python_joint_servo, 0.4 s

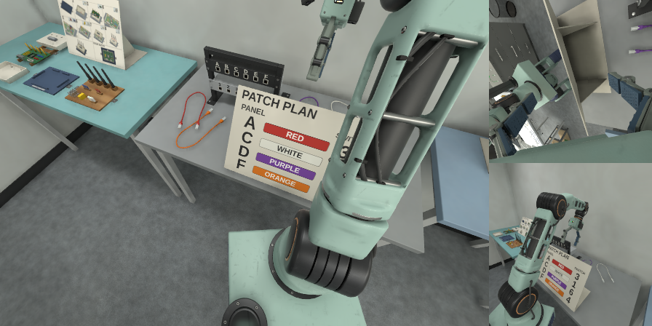R joints 22 29 12 72 2 108 -72, 442 -79 320, -44 21 -87, 77 -42 -49, 138. Torso joints 341. Base. Camera -11 131 642, 53 -3 -85, -6 -100 0
arm.servo_j([0.386, 0.506, 0.213, 1.257, 0.027, 1.880, -1.254])
arm.gripper.move(0.138)
torso.move(0.341)
base.move(0.000, 0.000, 0.000)

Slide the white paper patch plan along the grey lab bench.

arm.servo_j([0.404, 0.514, 0.213, 1.255, 0.029, 1.884, -1.294])
